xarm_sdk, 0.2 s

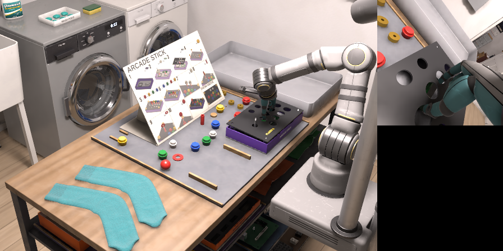R 384 -148 72, -2 1 -100, 8 -100 -1, 31, tips 12 7 105, 14 65 105, 6 38 53. Base. Camera -302 1236 1023, 50 -66 -55, -79 -61 1
arm.set_servo_cartesian([383.9, -148.4, 71.8, -179.2, 1.1, 4.3])
arm.set_gripper_position(331)
arm.move_thumb(11.9, 7.5, 104.5)
arm.move_index(13.6, 65.1, 105.4)
arm.move_middle(5.6, 37.9, 52.8)
base.move(0.0, 0.0, 0.0)

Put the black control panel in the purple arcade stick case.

arm.set_servo_cartesian([383.5, -148.2, 71.9, -179.1, 1.1, 4.3])
arm.set_gripper_position(176)
arm.move_thumb(14.8, 22.5, 103.5)
arm.move_index(14.5, 51.2, 103.2)
arm.move_middle(5.6, 37.9, 52.7)
base.move(0.1, 0.0, 0.0)
